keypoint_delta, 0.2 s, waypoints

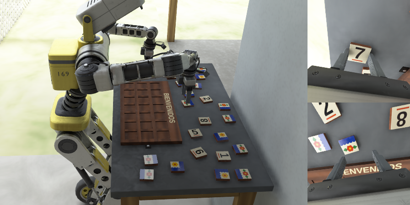R 186 854 1362, 0 100 0, 17 0 -99, 70. L -10 901 1748, -13 99 -1, 5 -1 -100, 50. Base. Camera 1740, 2 55 84, 100 -4 0

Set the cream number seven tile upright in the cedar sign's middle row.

R500500500 L500490500500500509500500491
